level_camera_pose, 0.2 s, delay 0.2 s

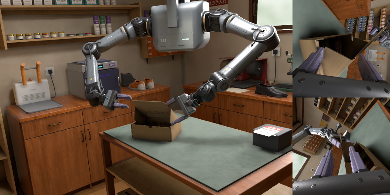R -119 331 1379, 89 4 -46, -33 76 -57, 40. L 87 393 1317, -83 51 23, -37 -81 45, 85. Base. Camera 1359, -2 22 97, 100 7 0
R470583595589504454467576443040 L522598579417551523463419545085 B500500500

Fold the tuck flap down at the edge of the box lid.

R471583594589504454467576444030 L522599580417551523463419545086
